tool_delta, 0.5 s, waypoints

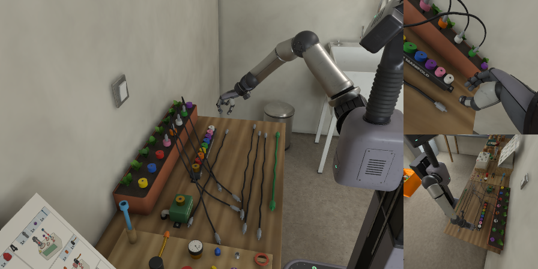R 72 697 1224, -15 99 -6, -94 -12 32, 21, tips 13 23 104, 20 56 105, 5 56 105, -8 34 56. Base. Camera 808, -3 56 83, 100 5 0

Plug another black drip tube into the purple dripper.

R491484550514486495501t500500500i500500500m500500500r500500500 B500500500
